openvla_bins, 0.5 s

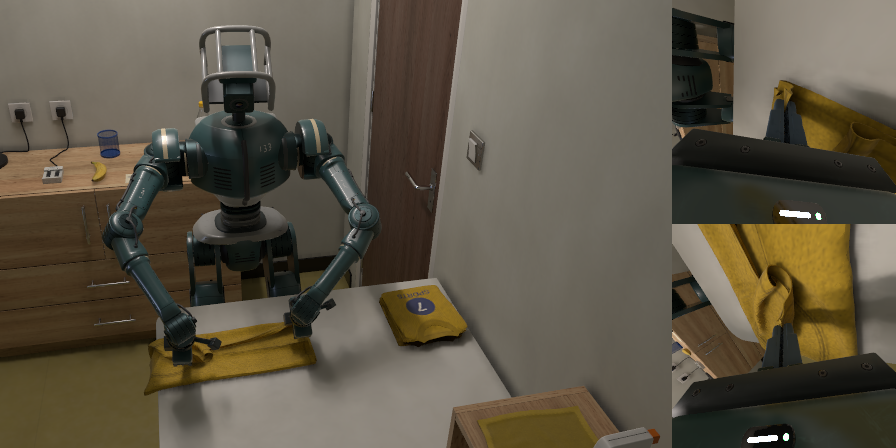R -404 343 1821, -15 44 88, 10 90 -43, 2. L -116 287 1982, -18 30 94, 16 95 -28, 3. Base. Camera 2077, 3 -86 -51

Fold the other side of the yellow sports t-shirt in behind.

113 74 150 128 125 123 0 127 121 130 123 129 127 5 128 128 128
